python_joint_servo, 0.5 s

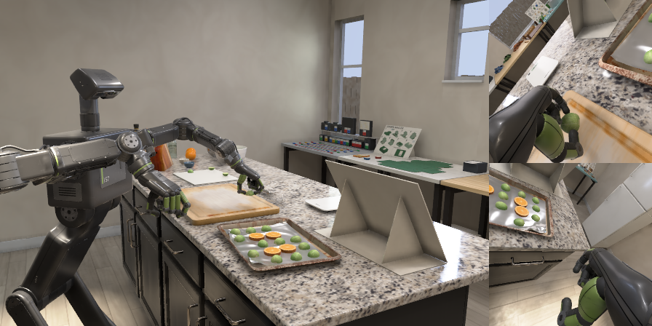R joints 115 74 -101 129 -108 75 -122, 427 -277 176, 0 -1 -100, 100 0 0, 30, tips 16 16 107, 16 78 108, 6 44 74, -10 40 66, -21 39 60. L joints 113 71 -122 109 61 -56 61, 505 374 79, 0 1 -100, -98 -22 0, 18, tips 17 -23 107, 17 -68 108, 7 -44 66, -10 -41 60, -21 -40 54. Torso joints 454. Base. Camera 895 -1301 534, -24 95 -18, 97 24 0
right.servo_j([2.004, 1.289, -1.768, 2.255, -1.884, 1.310, -2.130])
right.gripper.move(0.030)
right.move_thumb(0.016, 0.016, 0.107)
right.move_index(0.016, 0.078, 0.108)
right.move_middle(0.006, 0.044, 0.074)
right.move_ring(-0.010, 0.040, 0.066)
right.move_little(-0.021, 0.039, 0.060)
left.servo_j([1.975, 1.242, -2.133, 1.903, 1.062, -0.983, 1.069])
left.gripper.move(0.018)
left.move_thumb(0.017, -0.023, 0.107)
left.move_index(0.017, -0.068, 0.108)
left.move_middle(0.007, -0.044, 0.066)
left.move_ring(-0.010, -0.041, 0.060)
left.move_little(-0.021, -0.040, 0.054)
torso.move(0.454)
base.move(0.000, 0.000, 0.000)

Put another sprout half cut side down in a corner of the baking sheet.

right.servo_j([2.007, 1.290, -1.766, 2.256, -1.881, 1.312, -2.131])
right.move_index(0.015, 0.078, 0.108)
right.move_little(-0.022, 0.039, 0.059)
left.servo_j([1.855, 0.881, -2.080, 1.575, 1.322, -0.741, 0.725])
left.gripper.move(0.015)
left.move_thumb(0.017, -0.025, 0.106)
left.move_index(0.018, -0.065, 0.107)
left.move_middle(0.007, -0.044, 0.067)
torso.move(0.453)
